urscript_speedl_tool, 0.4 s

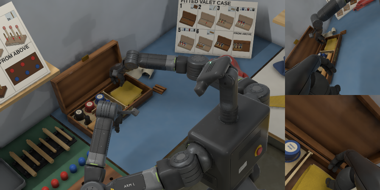R -190 1435 1593, 1 100 0, -73 0 68, 22, tips 15 28 124, 24 65 125, 6 66 125, -10 40 66, -21 39 60. L -163 1303 1184, 0 100 0, -5 0 -100, 33, tips 15 -23 125, 24 -70 125, 6 -71 125, -10 -40 66, -22 -39 60. Base. Camera 1496, -3 69 72, 100 5 0

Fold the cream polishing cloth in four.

speedl(in_tool([-0.006, -0.007, -0.057, 0.00, 0.00, 0.00]), a=5) # right
rq_move(196) # right
set_thumb([0.000, 0.000, 0.000]) # right
set_index([0.000, 0.000, 0.000]) # right
set_middle([0.000, 0.000, 0.000]) # right
set_ring([0.000, 0.000, 0.000]) # right
set_little([0.000, 0.000, 0.000]) # right
speedl(in_tool([0.000, 0.000, 0.000, 0.00, 0.00, 0.00]), a=5) # left
rq_move(168) # left
set_thumb([0.000, 0.000, 0.000]) # left
set_index([0.000, 0.000, 0.000]) # left
set_middle([0.000, 0.000, 0.000]) # left
set_ring([0.000, 0.000, 0.000]) # left
set_little([0.000, 0.000, 0.000]) # left
set_base([0.000, 0.000, 0.000])
